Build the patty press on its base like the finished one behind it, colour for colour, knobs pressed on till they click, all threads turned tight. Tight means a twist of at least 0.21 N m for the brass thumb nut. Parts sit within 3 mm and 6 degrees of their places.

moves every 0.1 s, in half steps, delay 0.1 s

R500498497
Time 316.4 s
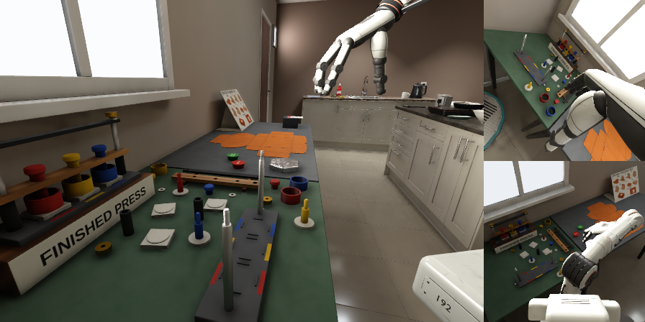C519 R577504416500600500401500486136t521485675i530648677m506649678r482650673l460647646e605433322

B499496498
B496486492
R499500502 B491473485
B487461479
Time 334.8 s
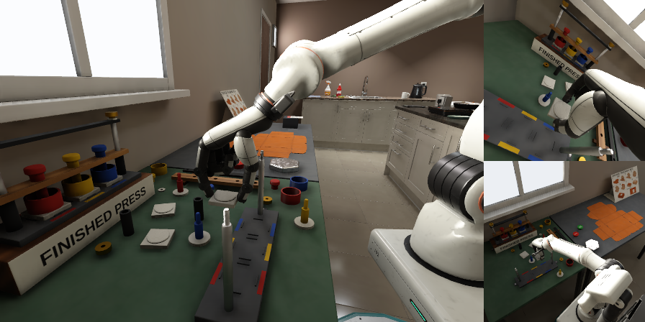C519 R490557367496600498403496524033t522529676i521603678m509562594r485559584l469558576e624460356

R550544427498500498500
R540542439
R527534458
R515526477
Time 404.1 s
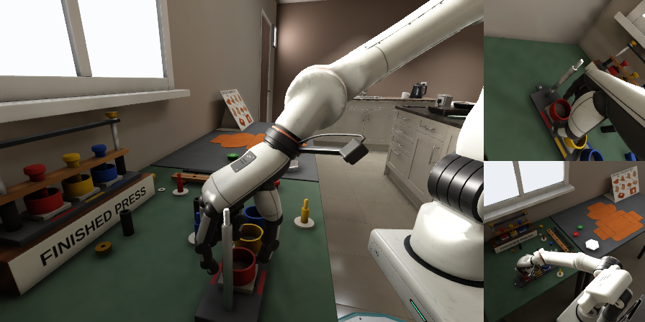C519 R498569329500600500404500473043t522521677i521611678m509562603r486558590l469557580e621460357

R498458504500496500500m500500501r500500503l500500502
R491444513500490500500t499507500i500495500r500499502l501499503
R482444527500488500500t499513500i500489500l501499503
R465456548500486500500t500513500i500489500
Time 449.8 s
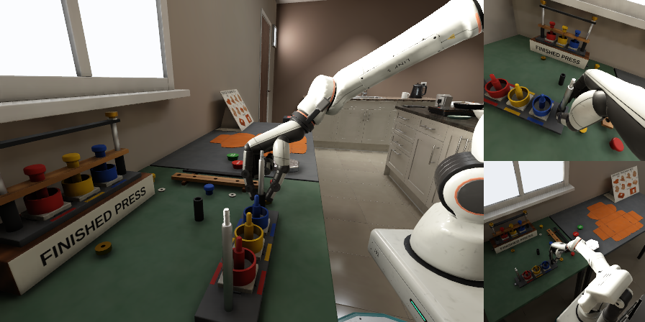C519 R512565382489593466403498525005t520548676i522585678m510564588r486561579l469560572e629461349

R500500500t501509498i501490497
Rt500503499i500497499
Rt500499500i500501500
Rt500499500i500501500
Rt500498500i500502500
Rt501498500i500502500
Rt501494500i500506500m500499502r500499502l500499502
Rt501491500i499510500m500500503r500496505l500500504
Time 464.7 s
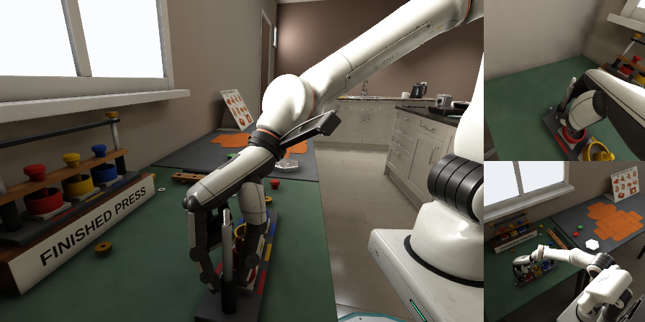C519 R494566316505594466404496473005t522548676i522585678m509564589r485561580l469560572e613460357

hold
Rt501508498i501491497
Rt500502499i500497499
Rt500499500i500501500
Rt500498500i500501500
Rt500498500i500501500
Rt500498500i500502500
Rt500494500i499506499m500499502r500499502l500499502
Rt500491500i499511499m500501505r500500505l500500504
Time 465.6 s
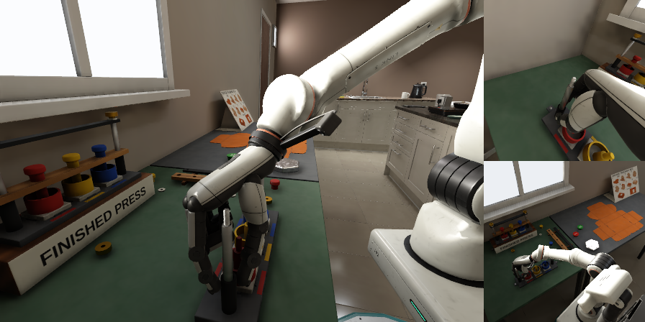C519 R495566316505594466404496473010t521545676i522588678m509564589r485561580l469560572e613460357

Ri499509500m500500507r500499506l500498505
Ri500504500m500496508r501495506l502497508
R500496500m499498509r501496506
R500486502t500499501i500499500r500499506l501500504
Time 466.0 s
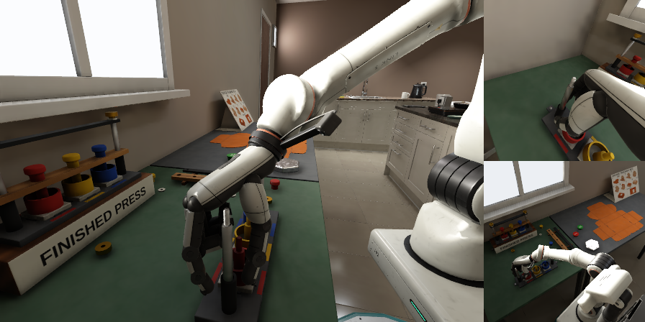C519 R495566316505594466404496473022t521537676i521598678m510563596r486559586l469557578e613460357

R502470502m499502505r500501505l500500503
R502444502m500500503r500500503
R500422500m500500503r500500502
R500410500l501499501
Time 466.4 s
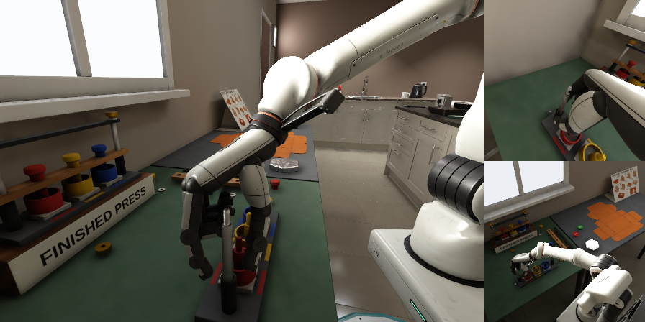C519 R494557316505594466404495474023t521536677i521598678m509562604r486557593l469556584e616460357

R502408500
R500408500
R500416502
R500436502
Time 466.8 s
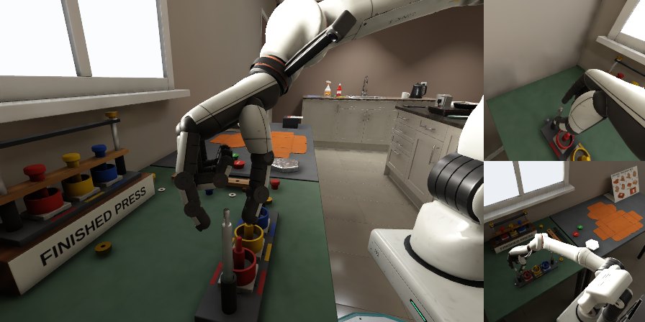C519 R494539316505594466404495474023t521536677i521598678m509561605r486557593l470555585e623460357

R500460500
R500482500
hold
hold
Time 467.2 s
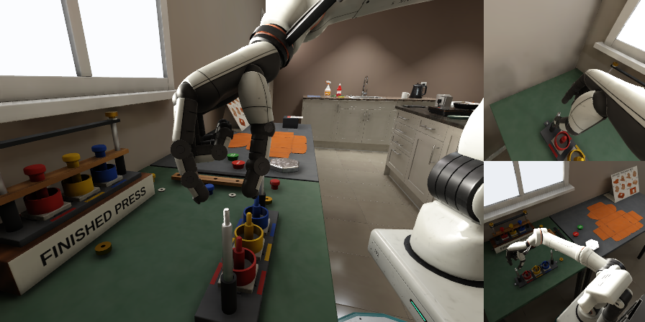C519 R494529316505594466404496474023t521536677i521598678m509561605r486557593l470555585e624461357

hold
Rt500499500i500502501m500500502
Rt500488502i501515503m499501517
Rt500470503i504531503m498513545
Rt501461500i508541499m497554565
Rt501463496i509533496m500582553
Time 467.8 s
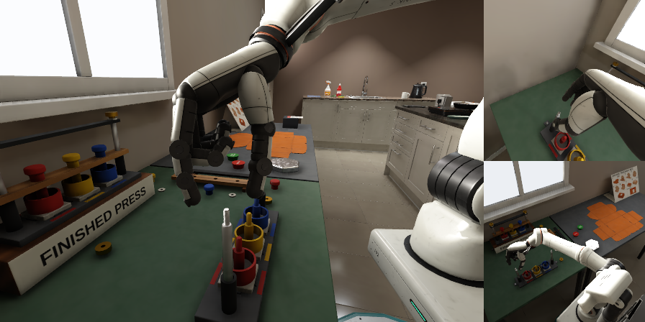C519 R494529316505594466404496473043t521523679i523614681m508562625r486557593l470555585e624460357

Rt500476496i508520496m502572526
Rm503535503
Rm502513499
hold
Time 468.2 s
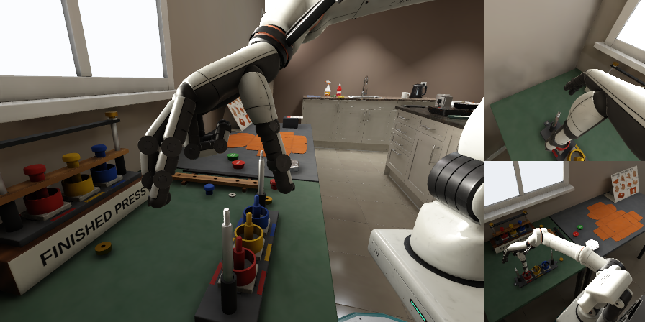C519 R494529316505594466404496473136t521485675i533647677m508645678r486557593l470555585e624460357

hold
hold
R502498502t500504501i500498501m500499500
R501500512502506500500t500510501i500490501m500494500
R498504528502514498500t500515501i500485501m500488500
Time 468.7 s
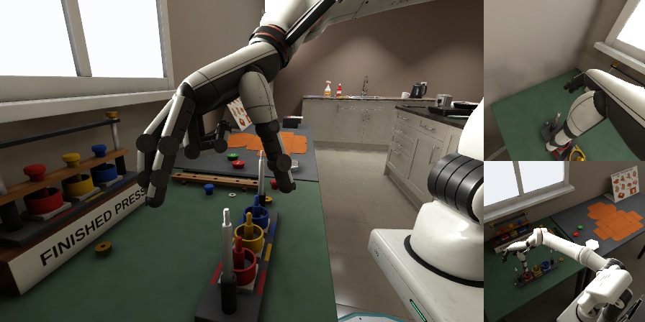C519 R494529316505594466404496473136t521486676i533649677m509649678r486557593l470555585e624460357

R493508553502526496500t500513500m500488500
R489514577506540494500t500511500i501490500m500488500
R486518597507550492500t500512500i500488500m500488500
R485520607509556491500t500514500i500488500m500488500
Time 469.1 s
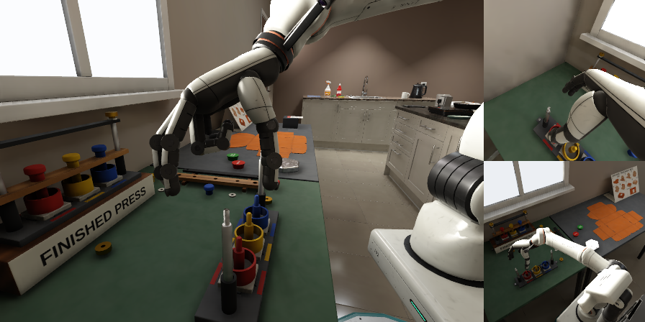C519 R493531327502594467400499493110t522502677i533633678m509635678r486557593l470555585e627461357

R483522611509558491500t500513500i500489500m500488500
R483522613509558489500t500511500i500488500m500488500
R481522613511558489500t500509500i500488500m500488500
R481522611511558491500t500509500i500488500m500488500
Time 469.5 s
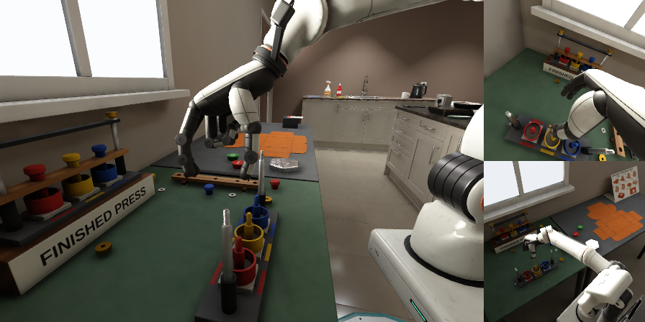C519 R489536352496596471407506535079t522518677i534617678m509620678r486557593l470555585e627461356

R481526609511558491500t500508500i500488500m500488500
R481530607511556489500t500509500i500494500m500488500
R481536607513556489500t500508500i500495500m500495500
R478540606513554491500t500502500i500497500m500495500
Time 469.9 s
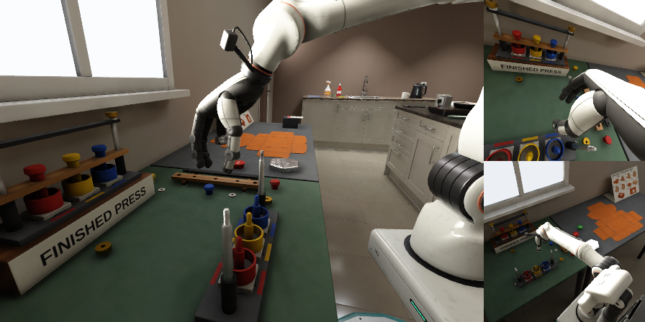C519 R485542376492598479431510572054t522528677i533602678m509604678r486557593l470555585e617460357

R478542606511554491500t500503500
R478544606511554489500t500504499i500497499m500496499r500500499l500500499
R476546606511556489500t500501500i500499500m500499500r500500501l501500500
R476546606511556491500t500504499i500497499m500498499r499500500l500500499
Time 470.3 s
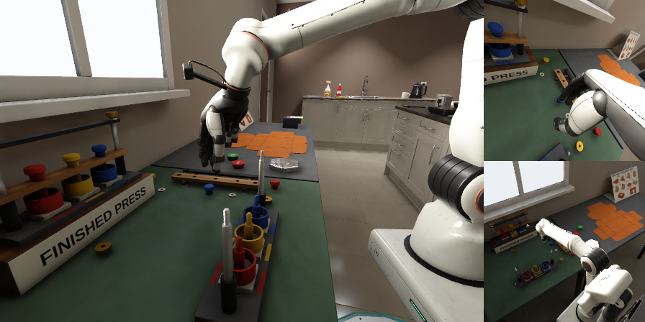C519 R480551400493599489466508594045t522533677i533599678m509600678r486557593l470555585e600462360

R478544604511554491500t500499500i500501500m500500501r500500501l500500501
R480542599509552491500i500501500
R481540583509544491500
R486534565508534494500
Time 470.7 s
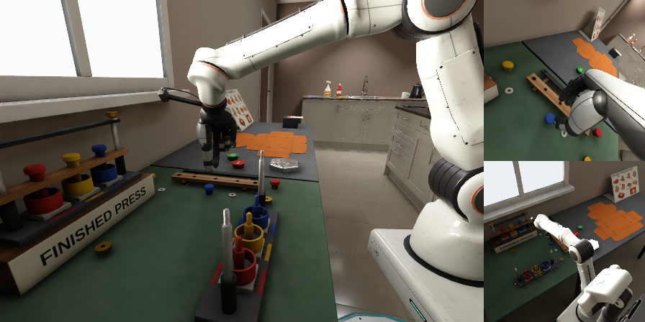C519 R476560420496600496502504600042t522535676i533598677m509599678r486557594l470555585e578470367

R492524539506520498500
R499516520504510500500
R500510506
R500508500
